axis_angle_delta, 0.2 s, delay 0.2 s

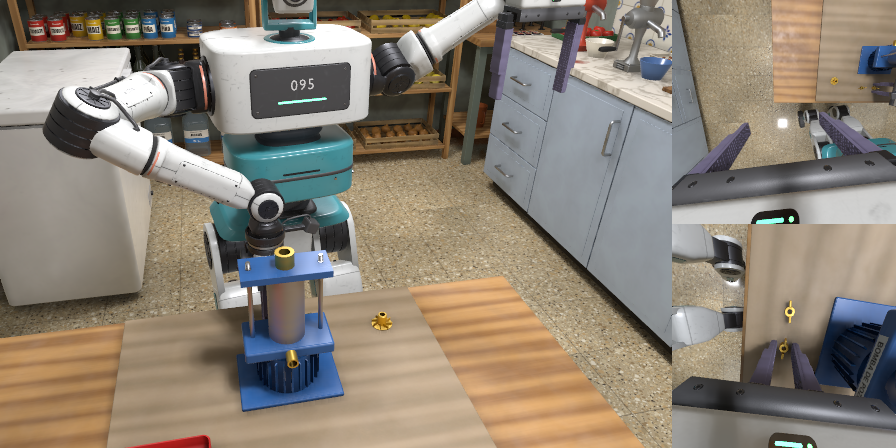R 345 -136 30, 0 0 -100, 99 -14 0, 27. L 380 347 448, 0 0 -100, 0 -100 0, 128. Base. Camera 1165 -334 732, -80 32 -50, 36 93 2

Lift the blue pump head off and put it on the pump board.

right position: 0.9 0.0 7.7; rotation: 0.18 -0.53 0.83 0.1; gripper: 4.8
left position: 0.0 0.0 0.0
base: 0.0 0.0 0.0
